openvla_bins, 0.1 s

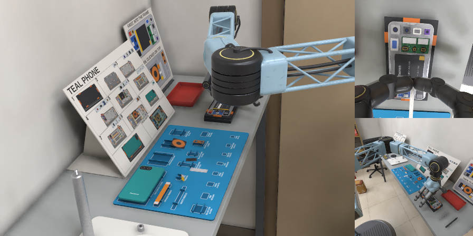R 164 -71 1634, 7 88 47, 95 9 -31, 0, tips 0 -13 158, 30 113 166, 0 9 161, -30 113 166. Camera 759, -7 -88 -46

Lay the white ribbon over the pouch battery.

131 128 137 128 128 128 0 128 128 128 128 128 128 128 128 128 128 128 128
